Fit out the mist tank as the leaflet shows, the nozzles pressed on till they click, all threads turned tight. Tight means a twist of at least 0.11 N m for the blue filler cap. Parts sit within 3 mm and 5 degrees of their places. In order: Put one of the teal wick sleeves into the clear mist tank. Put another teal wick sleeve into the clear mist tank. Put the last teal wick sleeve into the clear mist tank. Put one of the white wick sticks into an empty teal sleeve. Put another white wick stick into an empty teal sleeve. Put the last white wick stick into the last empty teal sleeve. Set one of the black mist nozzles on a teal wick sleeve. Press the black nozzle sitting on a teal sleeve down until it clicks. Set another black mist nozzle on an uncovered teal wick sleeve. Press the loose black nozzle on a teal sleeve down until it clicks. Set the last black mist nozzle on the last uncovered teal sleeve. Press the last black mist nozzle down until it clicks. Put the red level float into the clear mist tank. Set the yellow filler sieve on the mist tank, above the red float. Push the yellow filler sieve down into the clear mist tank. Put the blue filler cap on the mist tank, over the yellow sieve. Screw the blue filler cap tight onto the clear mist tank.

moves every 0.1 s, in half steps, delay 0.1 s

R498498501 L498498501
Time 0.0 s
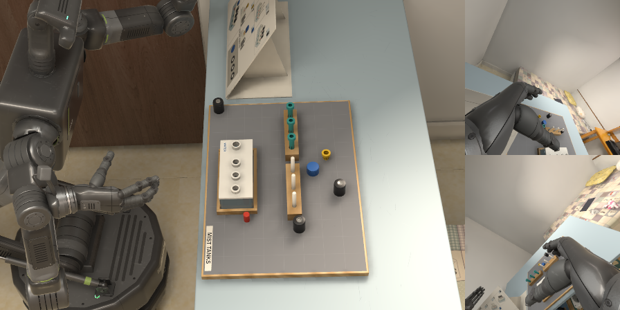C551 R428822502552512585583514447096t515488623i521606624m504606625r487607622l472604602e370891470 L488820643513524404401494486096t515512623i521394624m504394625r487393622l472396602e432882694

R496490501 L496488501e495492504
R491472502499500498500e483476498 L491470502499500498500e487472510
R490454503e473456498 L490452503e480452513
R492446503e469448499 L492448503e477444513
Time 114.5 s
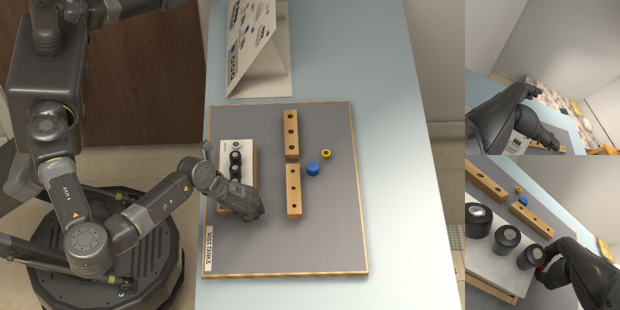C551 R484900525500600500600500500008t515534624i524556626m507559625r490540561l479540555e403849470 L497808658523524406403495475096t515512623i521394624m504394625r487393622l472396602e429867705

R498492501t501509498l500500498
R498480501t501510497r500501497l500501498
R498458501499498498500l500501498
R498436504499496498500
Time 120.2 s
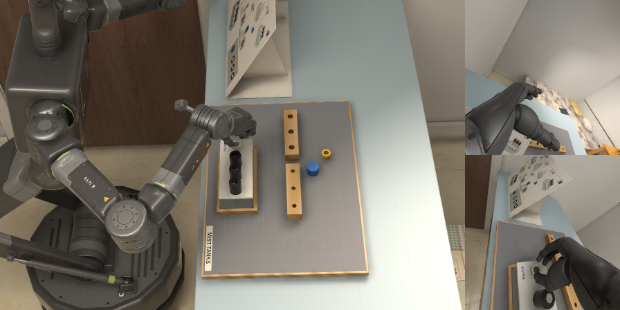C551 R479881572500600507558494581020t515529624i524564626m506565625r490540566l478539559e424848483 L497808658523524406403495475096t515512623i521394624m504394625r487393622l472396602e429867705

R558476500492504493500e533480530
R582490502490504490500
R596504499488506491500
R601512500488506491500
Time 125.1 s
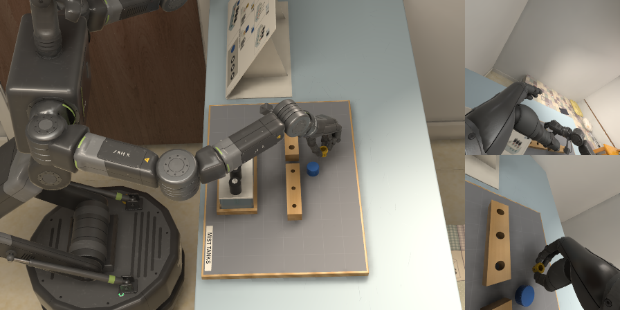C551 R534895573516598486564500577016t515529624i524560626m506560625r490541557l478541552e447850518 L497808658523524406403494475096t515512623i521394624m504394625r487393622l472396602e429867705

R405456498500488500500i498492497m500496499r500501499
R400460499500488500500r500502499
R399462500501488502500e464484441
R396466500501486502500m500497499e463482446
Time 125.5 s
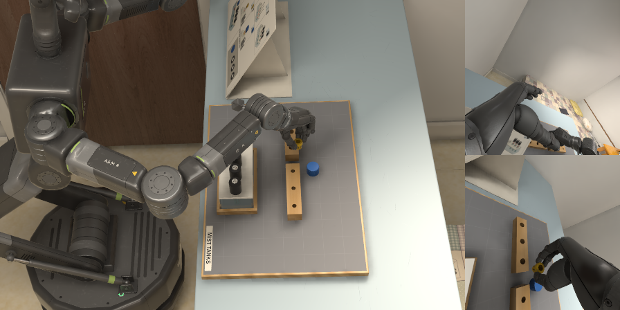C551 R517887572518598488557500582016t515529624i524560626m506560625r490542556l478542551e441848503 L496808658523524406403495475096t515512623i521394624m504394625r487393622l472396602e429867705

R397466502501486502500
R397470502501488502500
R400476499500488503500
R408482499500490503500
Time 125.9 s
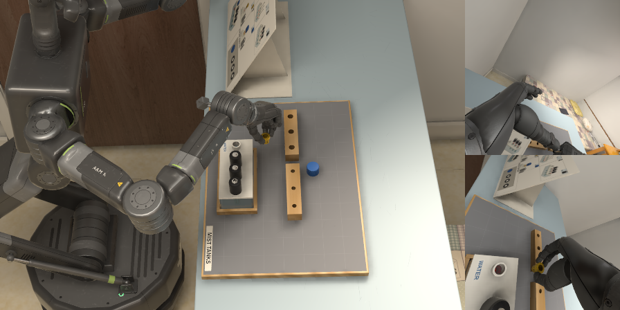C551 R495880572519598490549499587016t516529624i524560626m506560625r490543556l478542551e433845492 L497808658523524406403495475096t515512623i521394624m504394625r487393622l472396602e429867705

R423492499500492503500
R446502502
R468508502500498500500
hold
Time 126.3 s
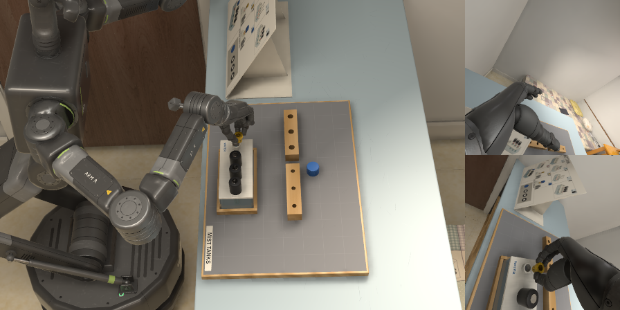C551 R480879572519598491544500590016t516529624i524560626m506560625r490543556l478542551e427844486 L497808658523524406403495475096t515512623i521394624m504394625r487393622l472396602e429867705

hold
R499498498
hold
hold
hold
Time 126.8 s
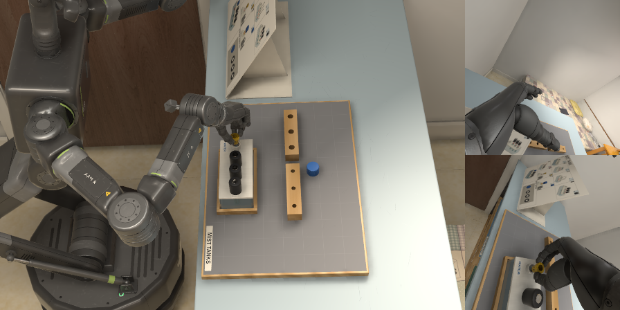C551 R478880572519598491544500590016t516529624i524560626m506560625r490543556l478542551e426845485 L497808658523524406403495475096t515512623i521394624m504394625r487393622l472396602e429867705

R498502501504500502500
R501508502507500505500
R501510502505500503500e499502498
R500508500
R498506501
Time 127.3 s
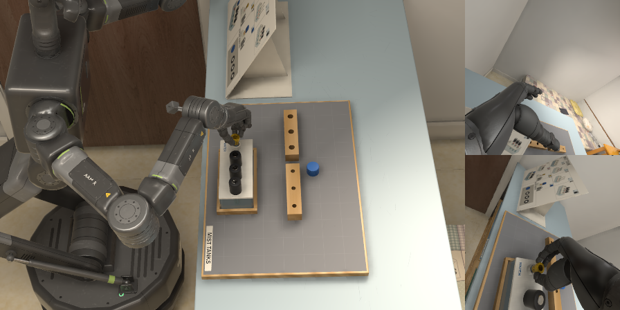C551 R479881572517598494544498590016t516529624i524560626m506560625r490543556l478542551e426846485 L497808658523524406403495475096t515512623i521394624m504394625r487393622l472396602e429867705

R498506501
hold
R497502500
Ri498491497
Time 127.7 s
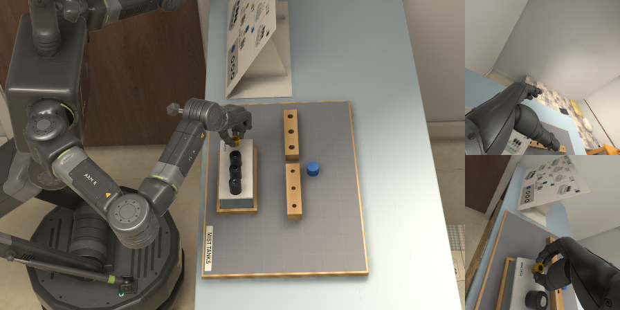C551 R479883573517598494544498590016t516529624i524560626m506560625r490543556l478542551e426846485 L497808658523524406403495475096t515512623i521394624m504394625r487393622l472396602e429867705

hold
R499498498
Rt501506499i499495499m500499500
Rt500499500i501500500m500499500
Ri500501500m500501500
Rt500498500i500502500m500502500
Rt500498500i499502500m500503500
Rt500497500i500503500m500503500
Rt500496500i500507500m500507500r500498503l501498502
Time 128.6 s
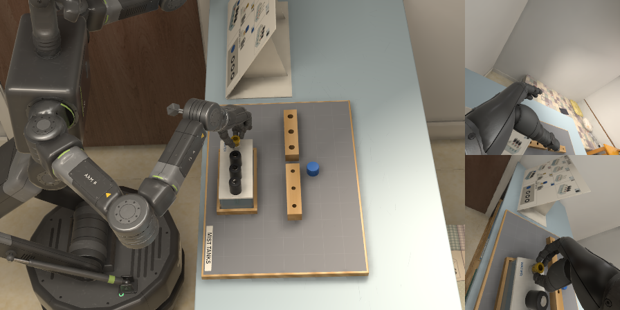C551 R479883573517598494544498590021t515527624i524563626m507562625r490543556l478542551e426846485 L497808658523524406403495475096t515512623i521394624m504394625r487393622l472396602e429867705

Rt500498500r500497504l501497503
Rr500498507l500498505
Rl500499504
R497494500i500500499r500499503
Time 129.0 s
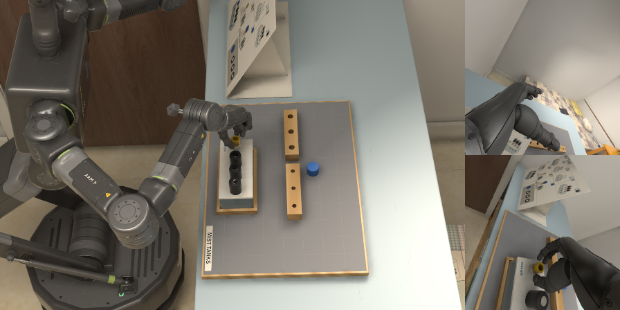C551 R479883573517598494544498590030t515524624i524569626m507569625r490540560l479539554e426846485 L497808658523524406403495475096t515512623i521394624m504394625r487393622l472396602e429867705

R497486500r500500502l501500502
R497478500r500500502
R498474501r500500502l501500502
R500478500502500503500t500505500i500496500m500495500r500500502l500500502
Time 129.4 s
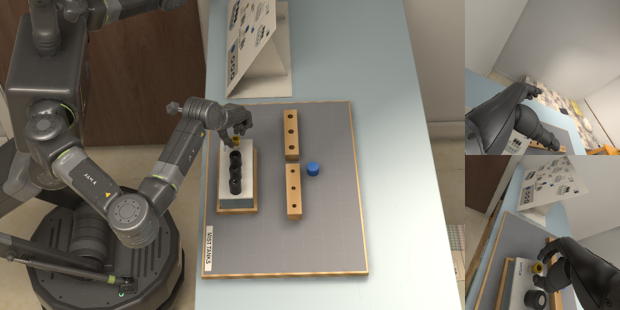C551 R479881572517598494544498590030t515524624i524569625m507569625r490540564l479539557e426845485 L497808658523524406403495475096t515512623i521394624m504394625r487393622l472396602e429867705

R499488498505500509500
R500496497505500513500t500505500m500495500
R500498497505500513500t500504500i500496500m500494500
R500498497505500513500t500504500i500496500m500494500
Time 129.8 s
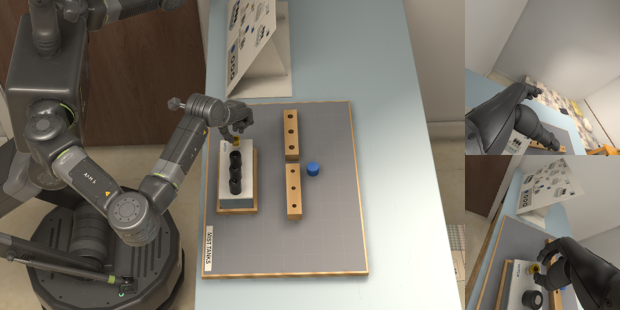C551 R479878573511599496544498590021t515528624i524565625m507564625r490540566l479539559e426845485 L497808658523524406403495475096t515512623i521394624m504394625r487393622l472396602e429867705

R499498498505500513500t500504500i500496500m500494500
R499498498504500512500t499504500i500496500m500495500
Rt499504500i500496500
R500504500501500504500t500504500i500496500
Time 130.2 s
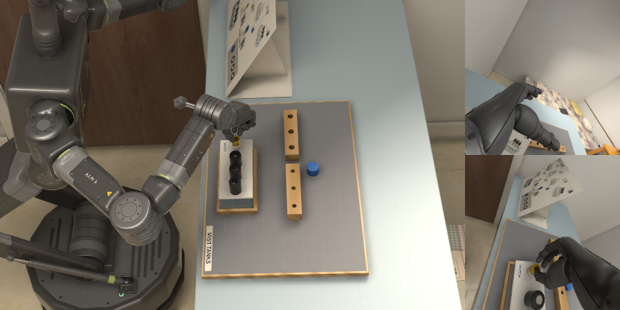C551 R479878572502600500544499590011t515533624i524561625m507557626r490540566l478539559e427845486 L497808658523524406403495475096t515512623i521394624m504394625r487393622l472396602e429867705

R500512500t500502499i499500500m500499499
R497518500t501506498i499498499m500497498r500500499l500500499
R497520500t500501500i499500500m500500499r500500501l501500500
R496522498t500504499i500498499m500499500r500500499
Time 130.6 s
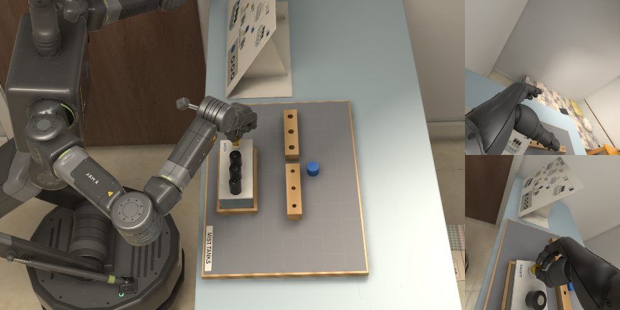C551 R479880572500600500544500590004t515537624i523558625m506554624r490540566l478539559e427846486 L497808658523524406403495475096t515512623i521394624m504394625r487393622l472396602e429867705

R499526498t501508498i500496499m500497500r500500497l501501498
R499530498t501510497i500495499l501500497
R499536498r500500497
R499534498r500500497l500500498
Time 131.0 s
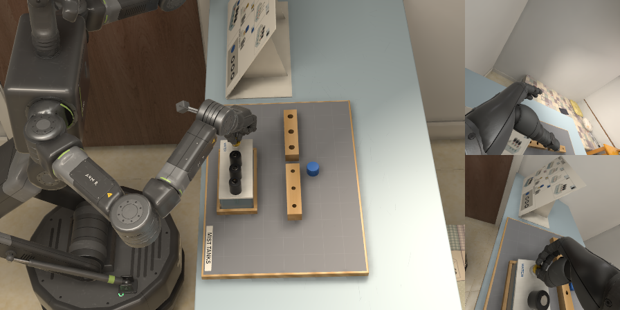C551 R479883572501600501544499590000t515537624i524556624m506550623r490540564l479539557e427848486 L496807658523524406403495475096t515512623i521394624m504394625r487393622l472396602e429867705

R499530498l500500498
hold
Rr500500497l500501498
hold
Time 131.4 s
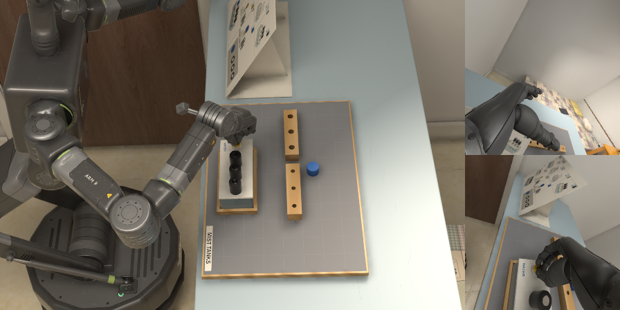C551 R479884572501600501544499590000t514538624i524555625m506549622r490540561l479539555e427848486 L496808658523524406403495475096t515512623i521394624m504394625r487393622l472396602e429867705

R499524498i499497499r500501497l500501498
R499518498
R499508498t502509497r500501498l500501498e499494498
R499494498
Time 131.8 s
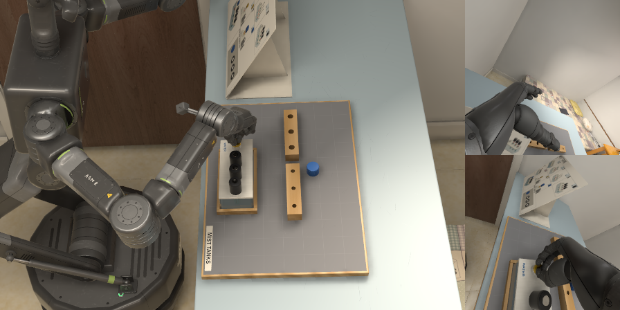C551 R479884572501600500544499590000t514538624i524556625m506549622r490541558l479540553e427848486 L496808658523524406403495475096t515512623i521394624m504394625r487393622l472396602e429867705

R503478498i499497499
R521462494500502500500t501501499i500502500m500507501r500500501l500499501
R543456490500504497500t500487501i500512501m501517502r500499503l501498505
R570474483499508498500t499477502i501520501m500520501r500499508l500499505
